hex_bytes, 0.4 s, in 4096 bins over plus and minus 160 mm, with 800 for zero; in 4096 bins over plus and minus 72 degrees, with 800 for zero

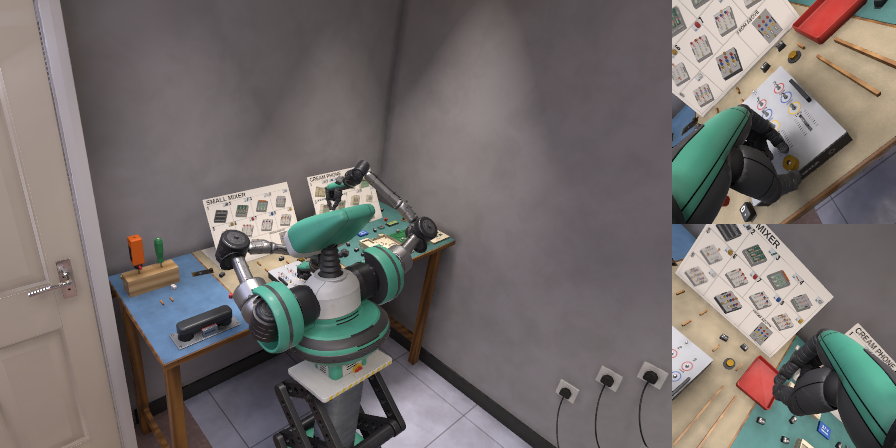R 50 772 1667, -2 100 1, -76 -2 65, 0, tips 15 42 123, 17 53 125, 7 44 68, -10 41 61, -21 41 55. L -13 1015 1466, 1 100 1, 53 1 -85, 13, tips 15 -27 124, 15 -66 125, 7 -43 74, -10 -40 66, -22 -39 60. Base. Camera 1065, 4 45 89, 100 -8 0

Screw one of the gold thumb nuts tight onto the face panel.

800800800800800800FF18008008008008008008008008008008008008008008007FC8088038007FB6A5DE4800800800800800800800800800800800800800800800800800800
